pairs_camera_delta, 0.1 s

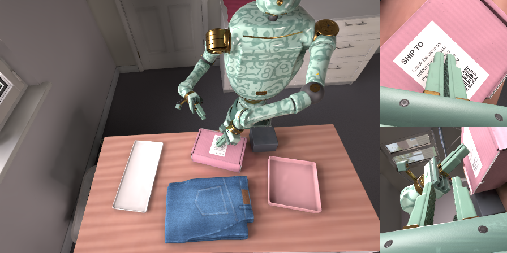R 67 -55 1125, 46 73 -50, 7 53 84, 24. L 142 87 1083, -48 61 63, -21 -78 59, 3. Base. Camera 1038, -9 -58 -81

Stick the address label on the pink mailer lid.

R: position x=-1 y=+1 z=+0 rotation rx=-0.1 ry=+0.1 rz=+0.0 | L: position x=+1 y=+4 z=+9 rotation rx=+0.3 ry=+0.1 rz=+0.0 grip=+3 | base forward=+0 left=+0 turn_left=+0.0
